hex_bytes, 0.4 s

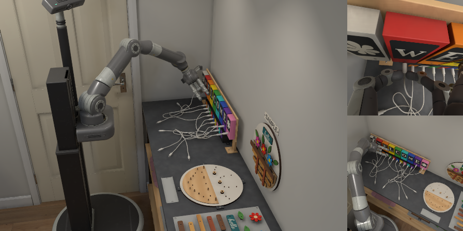R 177 1165 2319, 55 83 1, 17 -11 -98, 4, tips 0 -16 158, 30 126 155, 0 11 161, -30 123 159. Base. Camera 2144, 0 50 86, 100 1 0

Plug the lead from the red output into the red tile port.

81A80680D800800800FFF800800800800800800800800800800800800800800800
